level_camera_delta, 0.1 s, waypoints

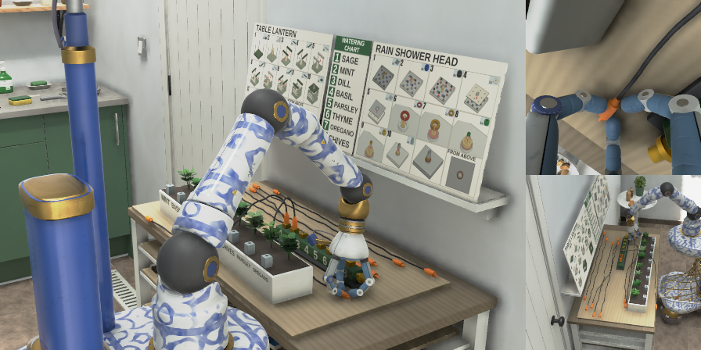R 184 757 1421, -11 97 -22, 78 22 58, 20, tips 0 -17 133, 17 9 132, -16 9 133. Base. Camera 1623, 0 31 95, 100 0 0

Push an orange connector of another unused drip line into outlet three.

R500502500499501500497t500499500i494497501m499500500 B500500500
